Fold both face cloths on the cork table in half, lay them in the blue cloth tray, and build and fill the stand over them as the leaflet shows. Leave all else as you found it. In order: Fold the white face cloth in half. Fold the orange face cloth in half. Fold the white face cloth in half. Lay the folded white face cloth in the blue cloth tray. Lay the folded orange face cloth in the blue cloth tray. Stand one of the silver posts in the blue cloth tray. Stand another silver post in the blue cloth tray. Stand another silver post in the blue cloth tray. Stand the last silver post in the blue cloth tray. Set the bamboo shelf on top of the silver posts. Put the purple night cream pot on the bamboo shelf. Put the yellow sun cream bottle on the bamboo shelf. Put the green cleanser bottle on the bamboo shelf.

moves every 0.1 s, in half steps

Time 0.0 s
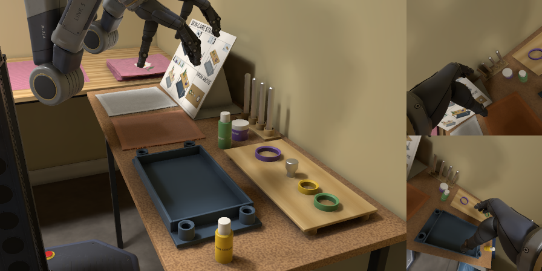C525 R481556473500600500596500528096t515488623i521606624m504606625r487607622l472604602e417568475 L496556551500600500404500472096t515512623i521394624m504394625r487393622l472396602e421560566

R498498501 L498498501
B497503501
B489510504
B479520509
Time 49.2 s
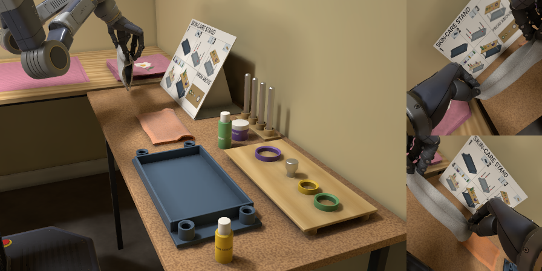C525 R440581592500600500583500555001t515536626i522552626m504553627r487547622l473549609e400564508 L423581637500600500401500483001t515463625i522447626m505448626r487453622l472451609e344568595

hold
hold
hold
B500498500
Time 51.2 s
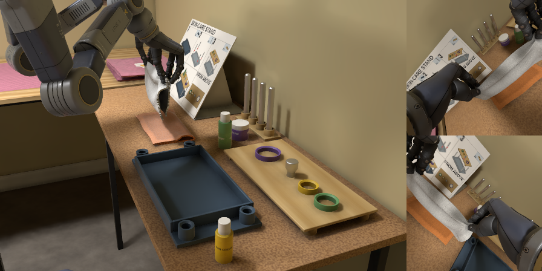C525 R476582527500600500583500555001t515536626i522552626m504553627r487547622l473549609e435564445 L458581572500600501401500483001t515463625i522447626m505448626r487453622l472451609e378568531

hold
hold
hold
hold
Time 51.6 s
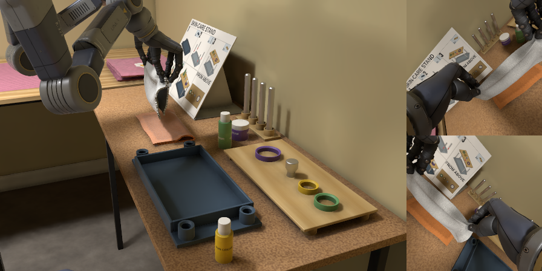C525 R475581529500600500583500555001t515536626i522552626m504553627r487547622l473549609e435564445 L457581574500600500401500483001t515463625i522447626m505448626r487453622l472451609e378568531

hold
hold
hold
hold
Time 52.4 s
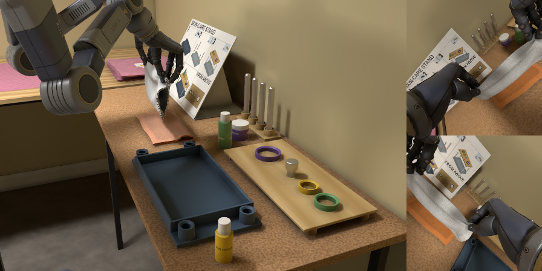C525 R475581528500600500583500555001t515536626i522552626m504553627r487547622l473549609e435564445 L457581573500600500401500483001t515463625i522447626m505448626r487453622l472451609e378568531

hold
R497500480 L497500480
R498500459 L498500459
R497500434 L497500434
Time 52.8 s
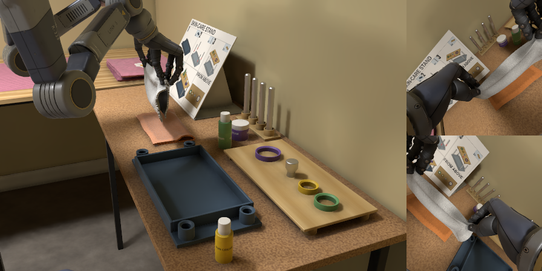C525 R475582523500600500583500555001t515536626i522552626m504553627r487547622l473549609e432565442 L457582568500600500401500483001t515463625i522447626m505448626r487453622l472451609e375568531

R496502413 L496500413
R497504399 L497504399
R497504392 L497504392
R497504392 L496504390
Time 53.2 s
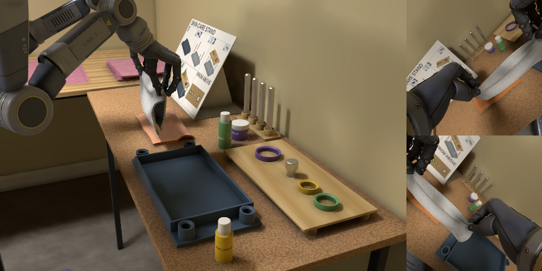C525 R475583501500600500583500555001t515536626i522552626m504553627r487547622l473549609e414568432 L457582546500600501401500483001t515463625i522447626m505448626r487453622l472451609e365568531

R497504392 L497504392
R497504392 L497504392
R497504392 L496504390
R496504390 L496504390
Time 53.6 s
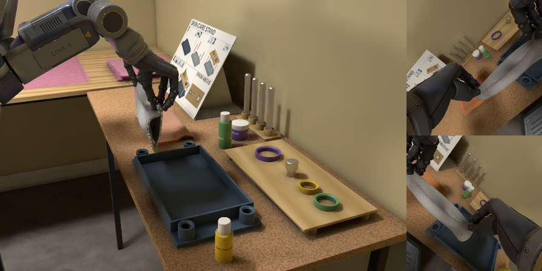C525 R474583480500600500583500555001t515536626i522552626m504553627r487547622l473549609e393565430 L456583525500600501401500483001t515463625i522447626m505448626r487453622l472451609e362567534

R496504390 L499504391
R497504392 L497504392
R497504392 L496504390
R497504392 L496504390
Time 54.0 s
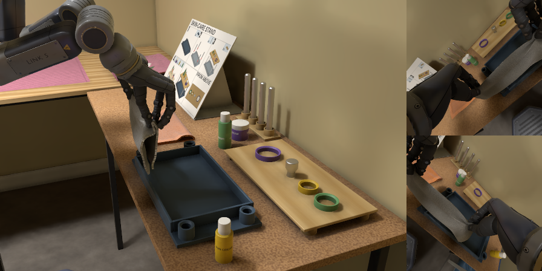C525 R474584453500600500583500555001t515536626i522552626m504553627r487547622l473549609e383562434 L456585498500600501401500483001t515463625i522447626m505448626r487453622l472451609e371568534

R497504392 L497504392
R500506392 L500506392
R507512400 L507512400498500501500
R529528433497500502500 L529526433498500504500
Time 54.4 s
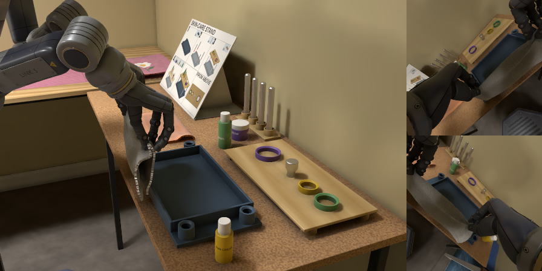C525 R475586433500600500583500555001t515536626i522552626m504553627r487547622l473549609e388564439 L457586478500600501401500483001t515463625i522447626m505448626r487453622l472451609e384567529

R552542470496500505500 L551542471498502504500
R562548502496500505500 L561550505498502504500
R560548522496500505500 L562550521497500507500
R556548527494500506500 L559548527497500507500
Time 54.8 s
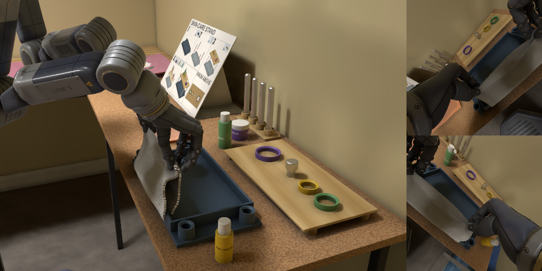C525 R489598432495600498583505555001t515536626i522552626m504553626r487547622l473549609e400567437 L471598476495600499402495483001t515463626i522447626m505448626r487453622l472451609e391566526

R553548526494500506500 L554548528498500508500
R551548523493500507500 L552548524496500509500
R549548522494500509500 L549548522497500511500
R546546521494500509500 L547548523497500511500
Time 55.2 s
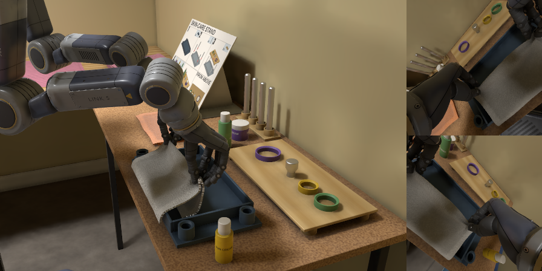C525 R500609436489599493582513555001t515536626i522552626m504553626r487547622l473549609e410568436 L482609481486599498402486484001t515463626i521448626m505448626r487453622l472451609e398563524

R545546520492500510500 L545548520497500511500
R539544518492500510500 L541544517497500511500
R535538516494500509500 L535540516497500511500
R530534515495500508500 L530534515499500510500
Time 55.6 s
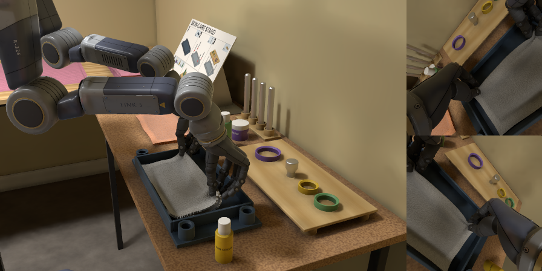C525 R509618439481597488581523554001t515536626i522552626m504553626r487547622l473549609e421568436 L491619484477597496404477484001t515463626i521448626m505448626r487453622l472451609e407559522

R523528511494500506500 L524528513498500508500
R513514506 L512514509
R502502503
L496498500
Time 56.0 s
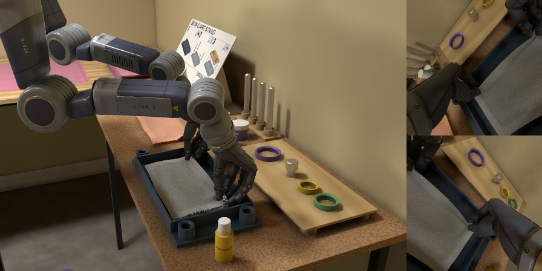C525 R511621441479597486581526554001t515536626i522551626m504553626r487547622l473549609e426567436 L493621486474597495405474484001t515464626i521448626m505448626r487453622l472451609e412557521

R496498500
hold
hold
hold
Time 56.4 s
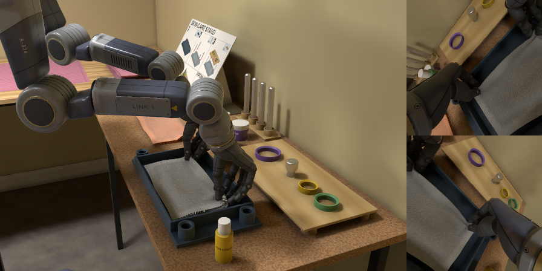C525 R511621441479597486581525554001t515536626i522551626m504553626r487547622l473549609e426567436 L493621486475597495405474484001t515464626i521448626m505448626r487453622l472451609e411557521

L499500503
hold
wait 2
R498496501t501517494i498492497m500496498r500503500l499502500 L498496501t501483494i499508497m500503498r500498500l499498500
R498494501t501505497i499505501m500505499r500508500l497509501 L498494501t500496497i500495500m499494499r500492500l498490501
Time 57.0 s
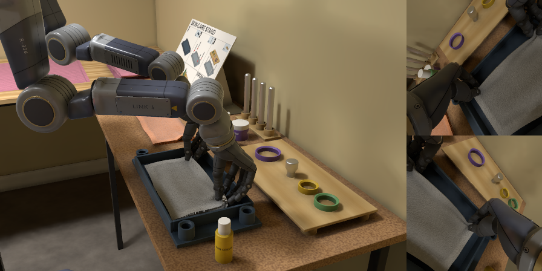C525 R511621441479597486581525554001t515536626i522551626m504553626r487547622l473549609e426567436 L493621486475597495405474484001t515464626i521448626m505448626r487453622l472450609e412557521

R498494501t500491499i499515501m500516500r500518501l498519501 L498492501t500509499i500486500m499487500r499482501l499483501
R498492501t501487499i500519500m500514500r500519500l500518500 L497492502t500513499i499485499m500483500r500481500l500482500
R498492501t500484499i500519498m500514500l501513499 L497492502t500516500i499481498m500483501
R501490502t500491499i500510498m500516500r500507499l501508499 L501490502t500509500i500489499m500484501r500492500l501493499
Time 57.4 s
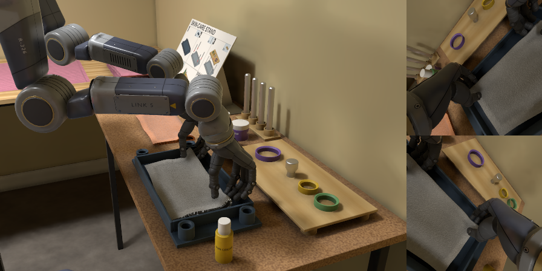C525 R511620440479597486581525553025t515525625i521568626m504563625r487565622l471568610e426567436 L493620486475597495405474484024t515475625i521434625m504438624r487436622l471432610e411557522

R504476502t500497500m500515500r500507500l501506500 L504476502t500503500i500495500m500484501r501492500l501494499
R503456505m500514501r500505500l501504500 L503458505m500485501r500494500
R495442519i500499500m500507501 L495442519i500501500m500492501r500496500
R485436537m500497501r500501500 L486438539502500499500m500503501r500499500
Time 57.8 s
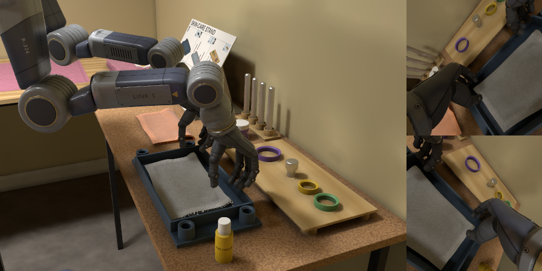C525 R511612442479597486581525554038t515522625i521572625m504578625r487572622l472574609e426567436 L493612487475597495405474484038t515478625i521429625m504422625r487428622l472426609e411558523

R474456565501502497500m500494500 L477458566502500496500m500507501
R468484590502502496500m500494500 L473482589501502495500m500506500
R468498601504502495500 L470496600500502496500
R470500600504502495500 L471500602500502496500
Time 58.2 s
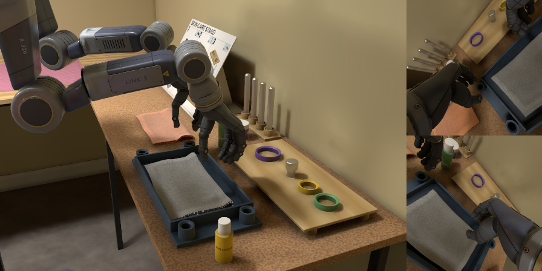C525 R506606459482597488582522553035t515522625i521571625m504572625r487572622l472574609e421568437 L488606505478598496404478485034t515478625i521429625m504428625r488428622l472426609e401563529

R469498599502502496500 L473500601502502496500
R471498598502502496500 L472500599502502496500
R471498598504502495500 L472498599501502495500
R469500599504500495500 L470498600501502495500
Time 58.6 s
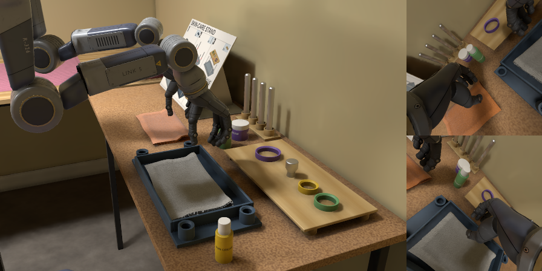C525 R500606481484598490583519552034t515522625i521571625m504572625r487572622l472574609e419568437 L483606527482598497403482486034t515478625i521429625m504428625r488428622l472426609e390566534

R467500600504500495500 L470498600501500495500
R469498599504502495500 L472500599501502495500
R471498598504502495500 L472500599501502495500
R469500599504502495500 L472500599501502495500
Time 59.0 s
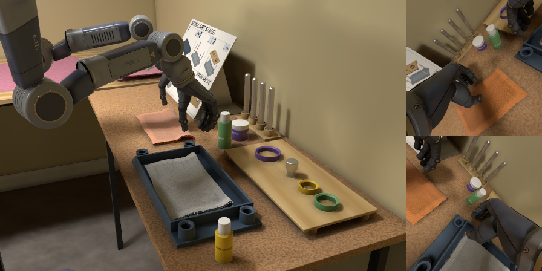C525 R493606503488599492584515552034t515522625i521571625m504572625r487572622l472574609e422567440 L477606549486599498402486487034t515478625i521429625m504428625r488428622l472426609e383567535

R469500599504502495500 L473498598501502495500
R470498596502502496500 L473498598
R472498588502502496500 L474498591502500496500
R475498578502502496500 L477498577501502495500
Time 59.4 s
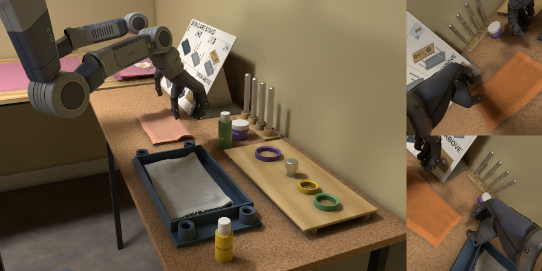C525 R487606524491599494585511551034t515522625i521571625m504572625r487572622l472574609e428565447 L471606570489599499401489488034t515478625i521429625m504428625r488428622l472426609e383567536

R482498558502500496500 L482498558
R486498539503500498500 L487498541
R493500519 L493498519502500499500
L498498504
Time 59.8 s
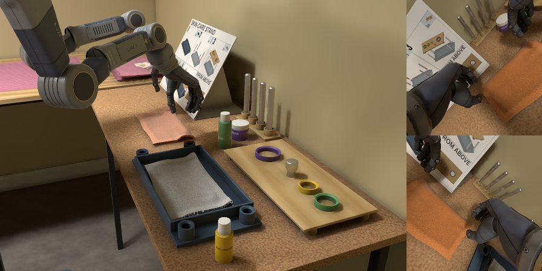C525 R484607534492600495586509551034t515522625i521571625m504572625r487572622l472574609e431564452 L469606580491600499401491489034t515478625i521429625m504428625r488428622l472426609e384567538

hold
hold
hold
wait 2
L500498496
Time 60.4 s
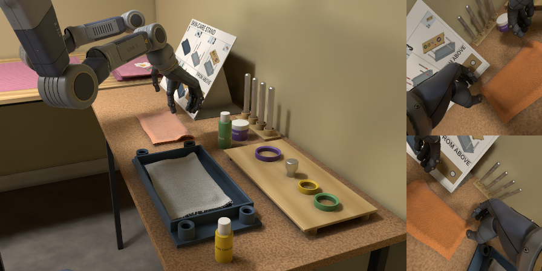C525 R484607534492600496586509551034t515522625i521571625m504572625r487572622l472574609e431564452 L469606580491600499401491489034t515478625i521429625m504428625r488428622l472426609e384567537

hold
hold
hold
R508524498498500501500 L505526497499500503500
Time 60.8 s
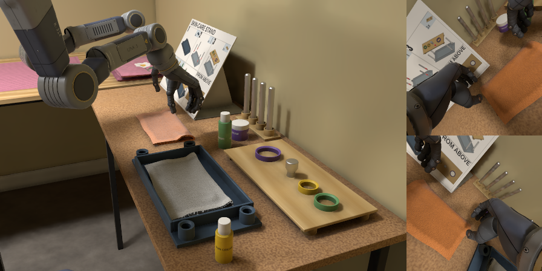C525 R484607534492600496586509551034t515522625i521571625m504572625r487572622l472574609e431564452 L469606579491600499401491489034t515478625i521429625m504428625r488428622l472426609e384567537

R517552497496500505500 L511554495499498505500
R520568497497498507500 L514570496500498507500
R517570497498498504500 L512572497500498507500
R509558495 L505560497
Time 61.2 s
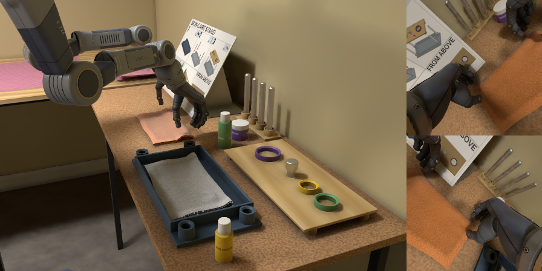C525 R488618533489599493585513551034t515522625i521571625m504571625r487572622l472574609e433562454 L471618579487599498402487488034t515478625i521429625m504428625r488428622l472426609e387567539

R501540497500500500500 L500540496
R497518499 L498518497
hold
R499498498
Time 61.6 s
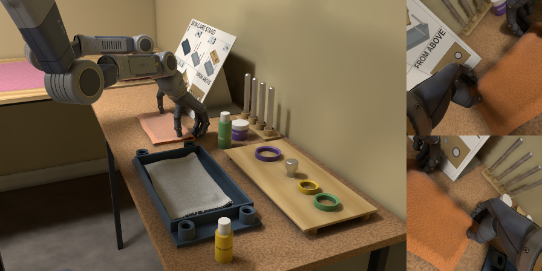C525 R488626533488599492585514551034t515522625i521571625m504571625r487572622l472574609e434562455 L472626579486599498402486487034t515478625i521429625m504428625r488428622l472426609e387566539

hold
Rt500505500i500497500m500496500r500496500l500496500 Lt500495500i500504500m500504500r500505500l500505500
Ri500496500r500495500l500495500 Li500505500m500505500l500506500
R496500498t500505500i500496500m500495500r500495500l500495500 L497500499500502500500t500495500i500505500m500505500r500505500
R495500496t500505500i500496500m500495500r500495500l500495500 Lt500495500i500505500m500505500r500505500l500505500
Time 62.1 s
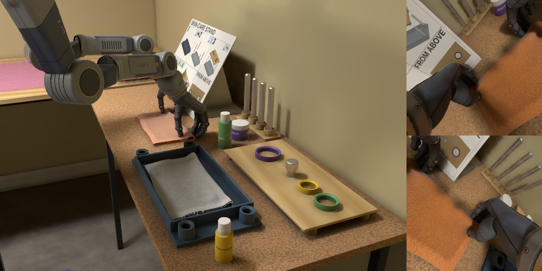C525 R488626533488599492585514551027t515526625i521568625m504568625r487568622l472570609e433562455 L472626579486599498402486488026t515474625i521433625m504432625r488433622l472431609e387566539

Rt500505500i500496500m500495500r500495500l500495500 Lt500495500i500505500m500505500r500505500l500505500
R496498498t500505500i500496500m500495500r500495500l500495500 Lt500495500i500506500m500505500r500505500l500505500
R495500499t500505499i500496500m500495500r500495500l500495500 Lt500495500i500506500m500506500r500505500l500505500
R493500497t500506499i500496500m500495500r500495500l500494500 Lt500494500i500506500m500506500r500505500l500505500
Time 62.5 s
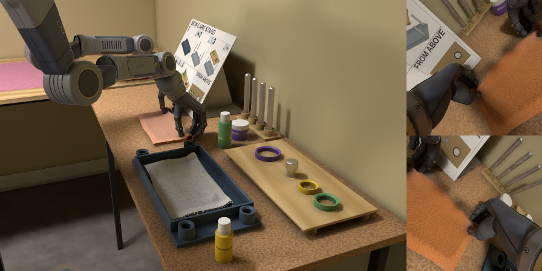C525 R488626533488599493585514551017t515531625i521563625m504562625r487562622l472564609e433563454 L472626579486599498402486488016t515470625i521439626m504438626r488438622l472437609e387566539

R493500497t500506500i500495500m500495500r500495500l500494500 Lt500494500i500506500m500506500r500505500l500505500
Ri500495500m500495500r500495500l501494500 Lt499493499i500507499m500506499r500506500l501505500
R495500496t500505500i500495500m500494500r500494500l501494500 Lt499492499i500507499m500507499r500506500l501505500
R493500497t500507500i500494500m500494500r500494500l500494500 Lt499491499i500507499m500507499r500506500l500505500
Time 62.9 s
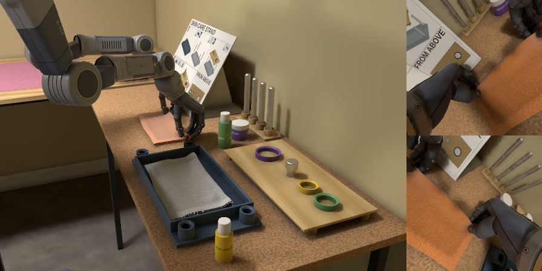C525 R487626532488599493585514551009t515535625i521559626m504558626r487556622l473556609e433563454 L472626579486599498402486488007t515466625i521445626m504443626r488445622l473443609e387566539

R493500497t500507499i500494500m500493499r500494500l500495500 Lt500497499i500506499m500507499r500506500l500504500
Rt500508499i500493499m500492498r500494500l500494500 Li500507499m500507499r500506500l500505500
R496498498t500504499i500492499m500491498r500495500 L496498498501500497500i500507498m500507499l500505500
R492486495503502498500t500505499m501496498 L488486496500500496500t500492498i500502499m500502499
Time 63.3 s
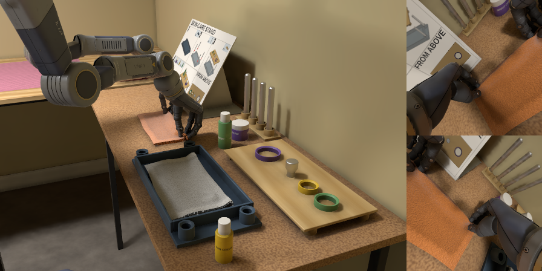C525 R486625532488599493585514551004t515537626i521556627m503555628r487549622l472550610e432563453 L472625579487599498402487488003t515467625i522449626m504448627r488452622l472449609e387567539

R487472494504502495500t501511497i500493498m501494497 L480470494500500493500t500486497i499504498m500502498
R481458493505500492500t501517495i499490496m501493496 L473458491502500492500t501481494i499506497m500503497
R479452492505500490500t501520493i499489495 L472452489501500490500t501481494i499509497
R483454492505500490500 L476454491501500490500
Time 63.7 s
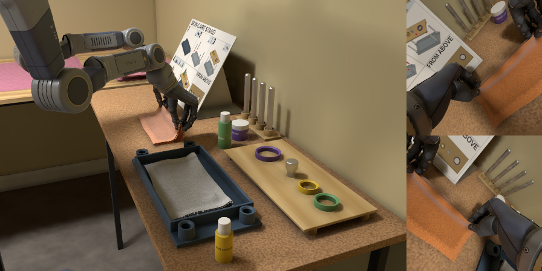C525 R483619531493600496586509551001t515538625i521555627m504554627r487547622l472548609e428565449 L468619577492600499401492488000t515463625i521447626m504448626r488453622l472451609e380568535

R487462494505500492500i499488496 L480462494502500492500
R492478498 L488478496
hold
hold
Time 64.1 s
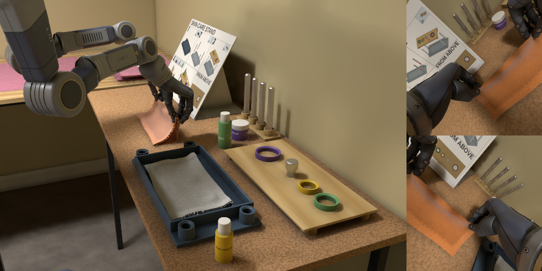C525 R481613531497600498586503551000t515539625i522555627m504554627r487547622l472548609e426566447 L464613576497600500401497488000t515462625i522447626m503448626r488453622l472451609e376568533

hold
R492482495500498500500 L492482495
R483464492 L483464492499498498500
R474446488501496497500 L472446489501496497500
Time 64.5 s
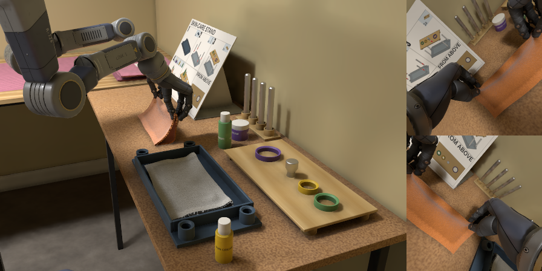C525 R480609530497600498586503552000t515539625i522555627m504554627r487547622l472548609e425566446 L463609576497600499401497487000t515462625i522447626m503448626r488453622l472451609e375568532

R468432487 L466434486501498497500m501505498
R466424483502496499500 L462424483501498497500
R467424480502496499500 L461422479501496497500
R471430464501496497500 L467430462499496498500
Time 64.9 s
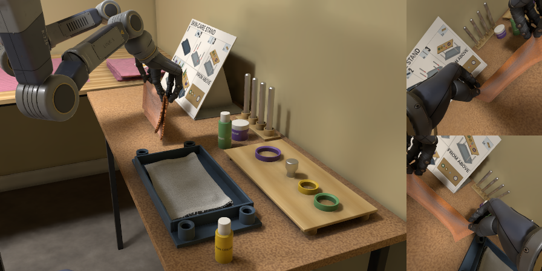C525 R473593527499600500584501554000t515539625i522555627m504554627r487547622l472548609e423567444 L455593573500600500401500485000t515462625i522447626m504448626r488453622l472451609e370568530

R476440442501496497500 L475440440499498498500
R488462418 L485462418
R496484402 L496482402
R503496393 L503494393
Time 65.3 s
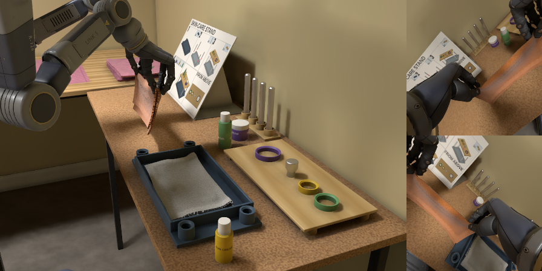C525 R470585511500600500583500556000t515539625i522555627m504554627r487547622l472548609e414568434 L452585556500600500401500484000t515462625i522447626m504448626r488453622l472451609e362567527

R504498392 L504498392
R505498394 L503498393
R504498395 L504498395
R504498395 L504498395
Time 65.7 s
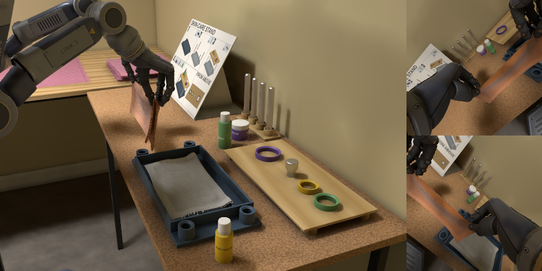C525 R471584487500600500583500556000t515539625i522555627m504554627r487547622l472548609e399566424 L453584533500600500401500484000t515462625i522447626m504448626r488453622l472451609e357566529

R504498395 L504498395
R504498395 L503498393
R504498395 L503496393
R503498393 L504496395
